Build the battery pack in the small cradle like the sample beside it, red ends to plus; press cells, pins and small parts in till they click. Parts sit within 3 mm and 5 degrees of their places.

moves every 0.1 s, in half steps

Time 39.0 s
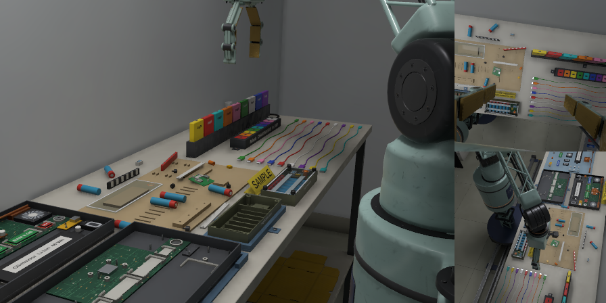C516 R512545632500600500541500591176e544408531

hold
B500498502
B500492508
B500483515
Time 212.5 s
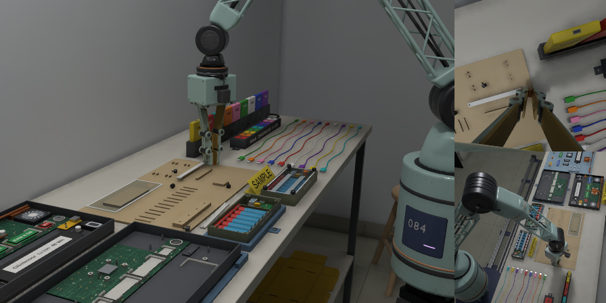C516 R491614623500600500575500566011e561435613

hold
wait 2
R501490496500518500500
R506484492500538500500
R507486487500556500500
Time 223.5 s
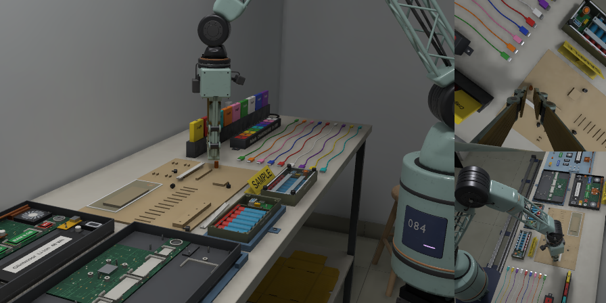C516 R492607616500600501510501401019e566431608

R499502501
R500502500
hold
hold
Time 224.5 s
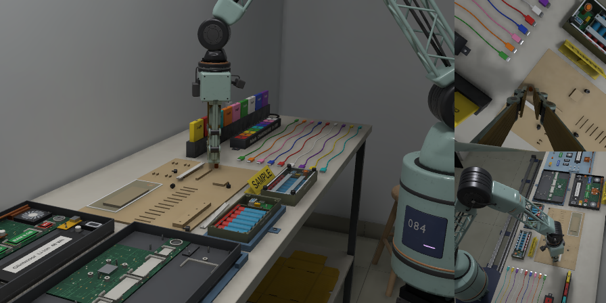C516 R492610616500600501510501401019e564433608

R500508500
hold
hold
R500500500500502500481
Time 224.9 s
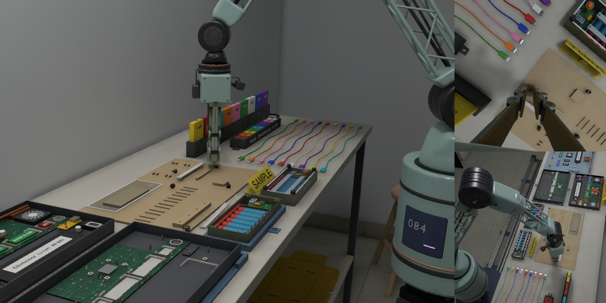C516 R492611616500600501510501401019e564433608

hold
hold
hold
hold
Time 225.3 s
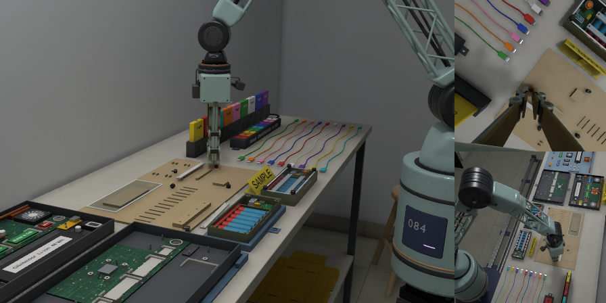C516 R492611616500600501509501400011e564433608

hold
hold
hold
R501482499500498500500
R504464490500496500500
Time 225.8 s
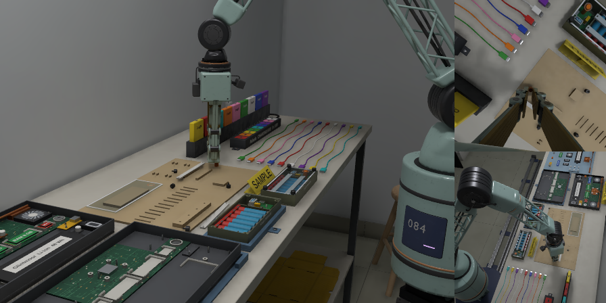C516 R493609616500600500510500401010e565432608

R516462459500488500500
R526474427500480500500
R534484407500476500500
R539490400499474499500
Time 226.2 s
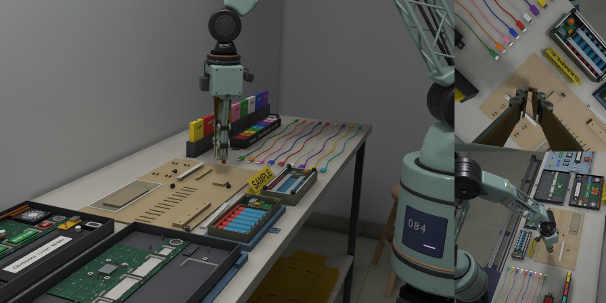C516 R499603599499600502525502403010e573427600

R537496398497472497500
R536494400497472497500
R539494400494472497500
R539494400494472497500
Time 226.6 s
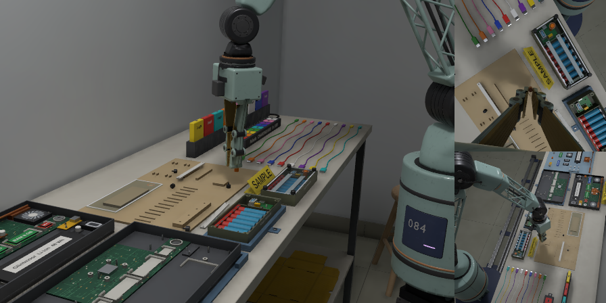C516 R507602577499600502545502411010e578424588

R539494400494472497500
R539494397497472497500
R537494398497472497500
R537494401496474499500
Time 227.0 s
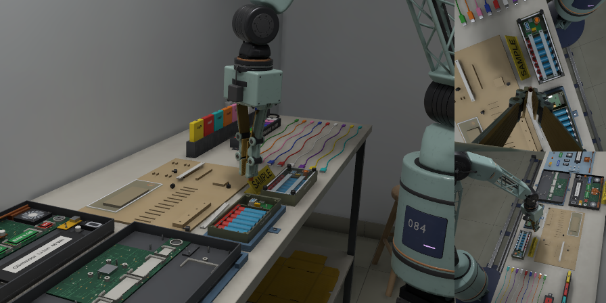C516 R515600555499600503564503423010e584422576

R536494408494476497500
R532496418494478497500
R524502434496482496500
R519506451496486499500
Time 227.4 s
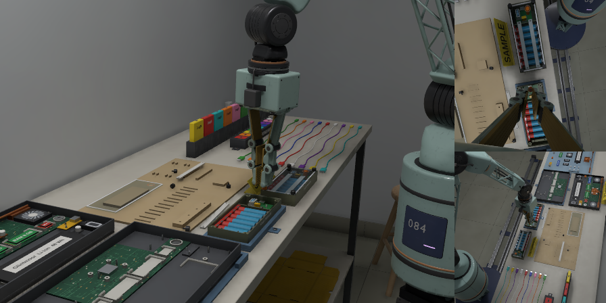C516 R522600538499600502575502433010e588422567

R510512468496490499500
R506518483
R501520493
R500516497
